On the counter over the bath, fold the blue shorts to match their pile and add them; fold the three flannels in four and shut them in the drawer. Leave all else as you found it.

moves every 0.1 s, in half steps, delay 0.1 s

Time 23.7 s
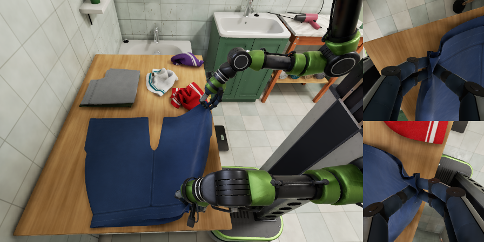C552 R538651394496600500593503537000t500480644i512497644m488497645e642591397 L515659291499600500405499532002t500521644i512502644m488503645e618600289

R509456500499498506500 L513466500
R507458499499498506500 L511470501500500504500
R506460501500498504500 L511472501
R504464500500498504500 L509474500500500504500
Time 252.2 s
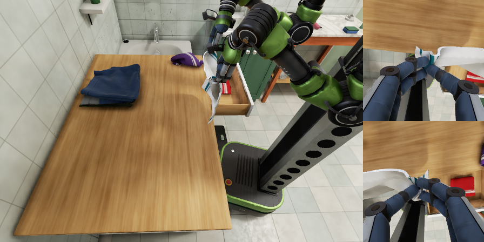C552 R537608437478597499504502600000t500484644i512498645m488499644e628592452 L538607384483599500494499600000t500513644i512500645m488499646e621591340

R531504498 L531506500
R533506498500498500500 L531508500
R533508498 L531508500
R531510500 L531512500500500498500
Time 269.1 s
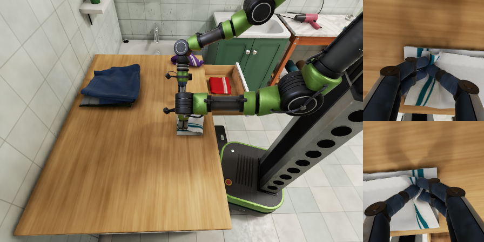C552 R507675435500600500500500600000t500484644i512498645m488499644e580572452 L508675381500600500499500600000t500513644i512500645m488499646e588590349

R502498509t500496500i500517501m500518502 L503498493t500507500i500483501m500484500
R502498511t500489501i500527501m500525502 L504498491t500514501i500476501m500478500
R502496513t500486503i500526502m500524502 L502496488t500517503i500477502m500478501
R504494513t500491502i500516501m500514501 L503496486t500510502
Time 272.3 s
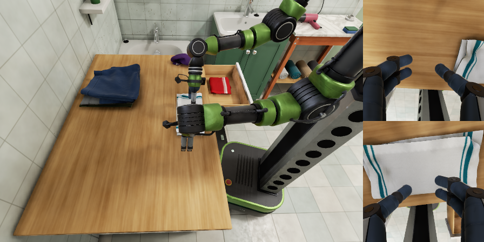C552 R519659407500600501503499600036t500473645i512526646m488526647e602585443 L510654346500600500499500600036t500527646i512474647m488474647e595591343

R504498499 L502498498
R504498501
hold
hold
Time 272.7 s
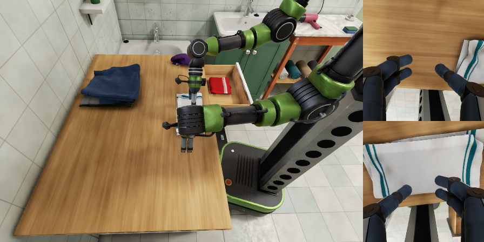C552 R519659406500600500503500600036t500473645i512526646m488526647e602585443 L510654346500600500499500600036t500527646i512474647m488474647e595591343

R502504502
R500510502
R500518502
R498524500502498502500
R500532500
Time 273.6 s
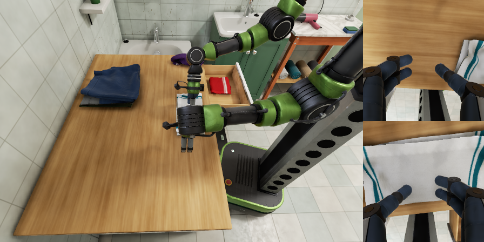C552 R518667406500600501502499600036t500473645i512526646m488526647e599583442 L510654346500600500499500600036t500527646i512474647m488474647e595591343

R498532502
R498524502
R500518502
R502510500
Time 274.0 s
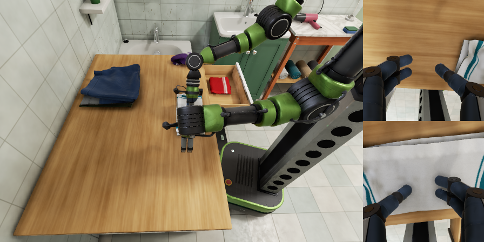C552 R517673406500600502501498600036t500473645i512526646m488526647e595581441 L510654346500600500499500600036t500527646i512474647m488474647e595591343

hold
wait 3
R504500503
R504502503
R504504503
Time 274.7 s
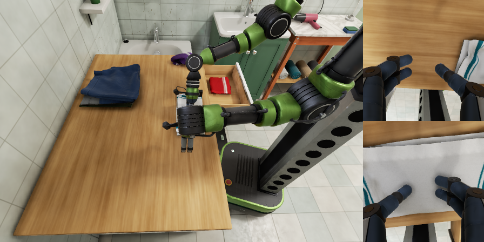C552 R517674406500600502501498600036t500473645i512526646m488526647e594581441 L510654346500600500499500600036t500527646i512474647m488474647e595591343

R502504500
R502504500
R502504500
R502504502
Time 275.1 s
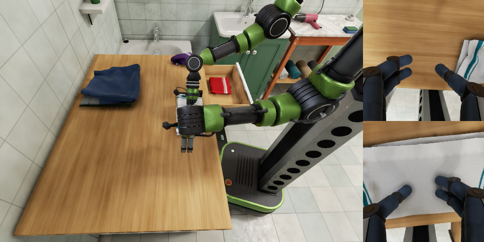C552 R517675406500600502501498600036t500473645i512526646m488526647e593580441 L510654346500600500499500600036t500527646i512474647m488474647e595591343

R502504502
R502504502
Rt500500501
hold
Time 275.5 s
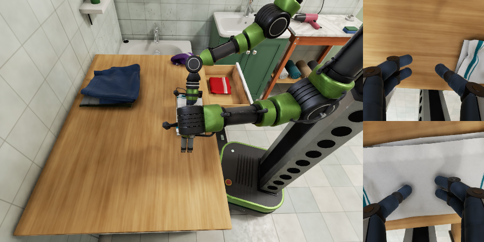C552 R517676406500600502501498600036t500473645i512526646m488526647e592580440 L510654346500600500499500600036t500527646i512474647m488474647e595591343

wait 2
Rt500505500i500496500m500496500
Rt500506500i500495500m500495500
Rt500506500
R504502501t500506500i500495500m500495500
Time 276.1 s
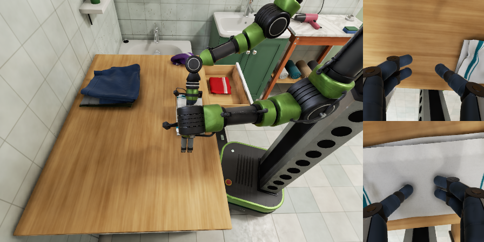C552 R517676406500600502501498600031t500476646i512524647m488523647e592580440 L510654346500600500499500600036t500527646i512474647m488474647e595591343

Rt500506500i500495500m500495500
Rt500506500i500495500m500495500
Rt500506500i500495500m500495500
Rt500506500i500495500m500495500
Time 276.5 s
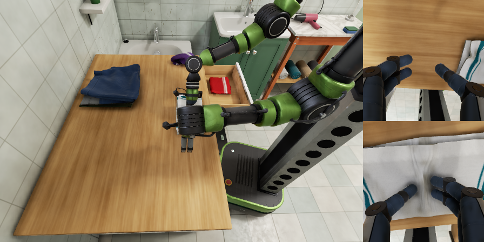C552 R517676406500600502501498600020t500482646i512519647m488519647e592580440 L510654346500600500499500600036t500527646i512474647m488474647e595591343

Rt500506500i500495500m500495500
Rt500506499i500495500m500495500
Rt500507499i500494500m500495500
Rt500507499i500494499m500494499
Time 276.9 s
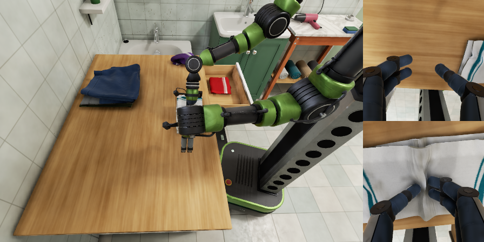C552 R517676406500600502501498600010t500487646i512515647m488514647e592580440 L510654346500600500499500600036t500527646i512474647m488474647e595591343

Rt500501499i500493499m500493499
Ri500493499m500493499
Rt500501499i500493499m500493499
Ri500498499m500493499
R504500501t500502499m500495499
Rt500511495i500491496m500491496
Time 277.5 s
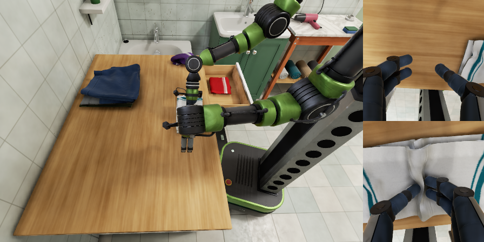C552 R517676406500600502501498600007t500487646i512511647m488510648e592580440 L510654346500600500499500600036t500527646i512474647m488474647e595591343

R504502501t500519491i500484493m500485493
Rt500525487i500479491m500480490
Ri500480491
hold
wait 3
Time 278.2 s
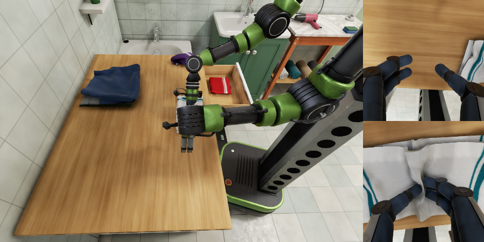C552 R517676406500600502501498600002t500489645i512508646m488509647e592580440 L510654346500600500499500600036t500527646i512474647m488474647e595591343

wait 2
R504496501
R504492501
R504488501
R504486501
R504482501
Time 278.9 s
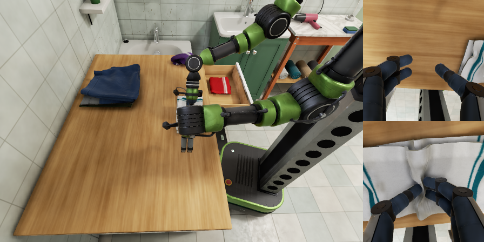C552 R517675406500600502501498600002t500490645i512508646m488508647e593580441 L510654346500600500499500600036t500527646i512474647m488474647e595591343

R504478501
R502472500
R502470500
R502468502
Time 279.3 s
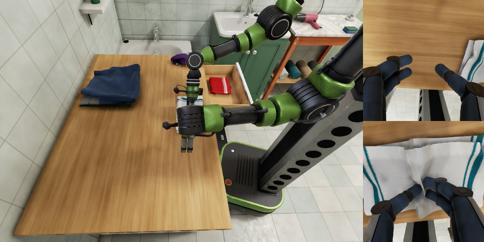C552 R517671406500600502501498600002t500490645i512508646m488508647e595581441 L510654346500600500499500600036t500527646i512474647m488474647e595591343

R504466503
R502462502
R502462500
R502462500
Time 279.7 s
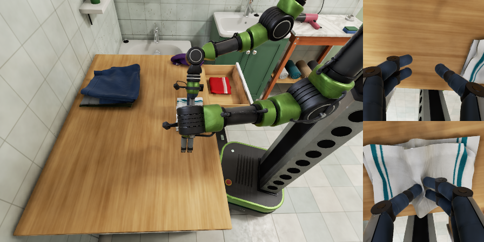C552 R517665406500600502501498600002t500490645i512508646m488508647e598583442 L510654346500600500499500600036t500527646i512474647m488474647e595591343

R502462500
R502462500
R502462500
R504464501
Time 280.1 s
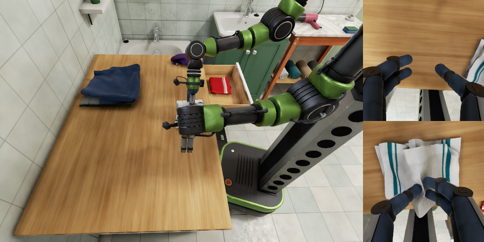C552 R517659406500600502501498600002t500490645i512508646m488508647e600584442 L510654346500600500499500600036t500527646i512474647m488474647e595591343

R504468501
R504480503
R502490502
hold
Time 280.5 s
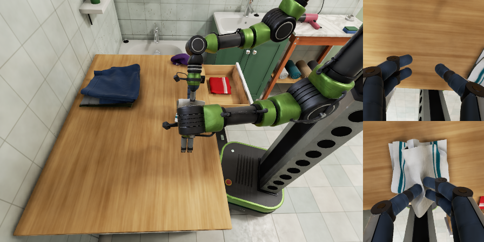C552 R517655406500600502501498600002t500490645i512508646m488508647e601584442 L510654346500600500499500600036t500527646i512474647m488474647e595591343

hold
hold
R504488501
R504476501
R504464501
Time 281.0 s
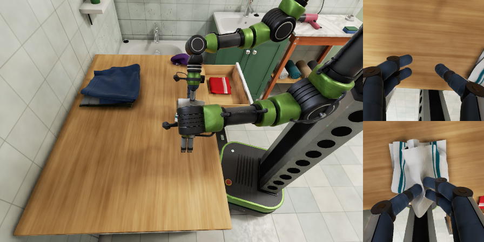C552 R517654406500600502501498600002t500490645i512508646m488508647e601584442 L510654346500600500499500600036t500527646i512474647m488474647e595591343

R504460501
R506458501
R506456501
R508456501
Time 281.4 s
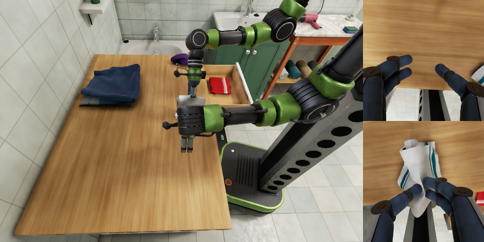C552 R518648406500600502501498600002t500490645i512508646m488508647e602585443 L510654346500600500499500600036t500527646i512474647m488474647e595591343

R510456502
R518458501
R526460503500498500500
R540462505
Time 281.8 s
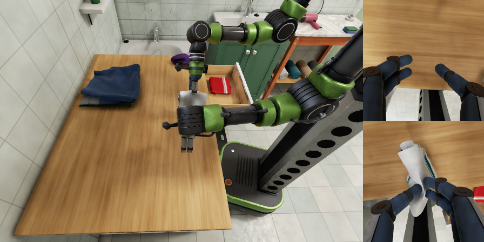C552 R519641406499600502501498600002t500490645i512508646m488508647e604585443 L510654346500600500499500600036t500527646i512474647m488474647e595591343

R554464506498496500500
R564472508
R570482509
R573492510498498500500
